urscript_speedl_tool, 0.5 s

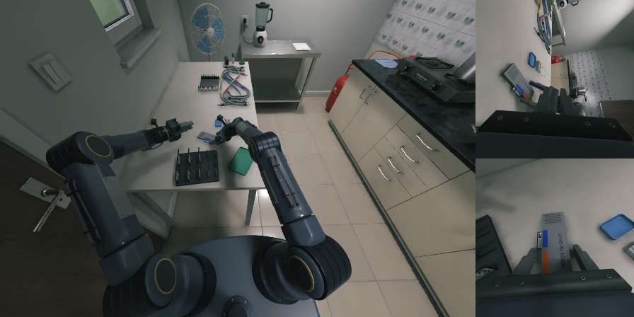R -139 684 686, -67 68 29, 41 1 91, 74. L -246 542 638, 69 23 69, 37 -93 -6, 20. Camera 702, 0 79 61, 100 0 0

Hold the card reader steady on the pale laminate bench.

speedl(in_tool([0.000, 0.001, 0.000, -0.01, 0.00, -0.01]), a=5) # right
rq_move(150) # right
speedl(in_tool([0.000, 0.000, 0.000, 0.00, 0.00, 0.00]), a=5) # left
rq_move(208) # left
